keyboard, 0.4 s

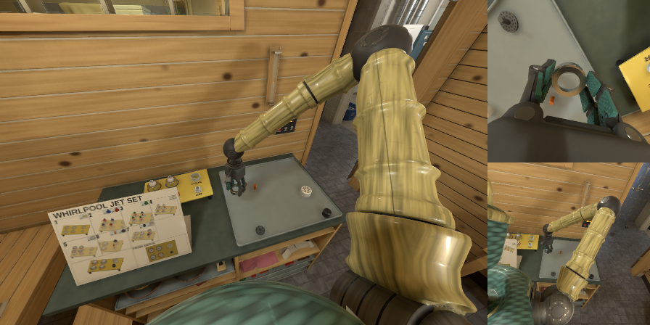R -38 603 526, 1 100 0, -82 1 57, 56. Base. Head -22 40. Camera 753, 0 64 77, 100 0 0

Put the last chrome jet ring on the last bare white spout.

> a93 w12 q29 x5
